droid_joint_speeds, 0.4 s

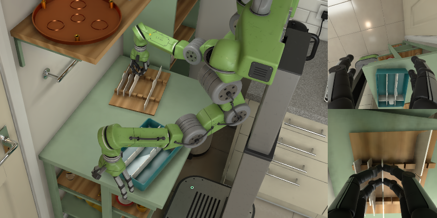R joints 12 17 31 43 144 110 -54, 573 -306 820, 0 -1 -100, -99 -11 0, 0, tips 19 -5 145, 18 7 145, -18 6 146, -18 -6 145. L joints 45 -29 84 58 120 148 -120, 346 462 972, 0 -1 -100, 97 -26 0, 126, tips 18 74 147, 18 -74 147, -18 -74 147, -18 74 147. Torso joints 768. Base. Camera -60 1252 2269, 21 -67 -71, -93 -37 8

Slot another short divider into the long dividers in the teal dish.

[0.00, -0.10, 0.25, 0.07, -0.17, 0.33, -0.17, 1.00, 0.000, -0.001, 0.003, 0.000, 0.000, 0.000, 0.000, 0.000, 0.000, 0.000, 0.000, 0.000, 0.00, 0.00, 0.00, 0.00, 0.00, 0.00, 0.00, 0.00, 0.000, 0.000, 0.000, 0.000, 0.000, 0.000, 0.000, 0.000, 0.000, 0.000, 0.000, 0.000, 0.000, 0.000, 0.000, 0.000]
